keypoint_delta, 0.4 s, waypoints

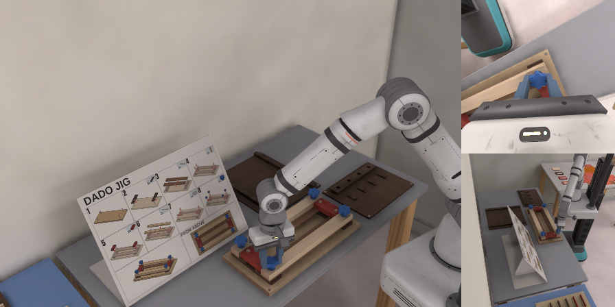R 73 992 977, 0 100 0, -94 0 -35, 34. Base. Camera 1922, -2 55 84, 100 4 0

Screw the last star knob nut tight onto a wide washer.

R500500500492500455508500545 B500500500
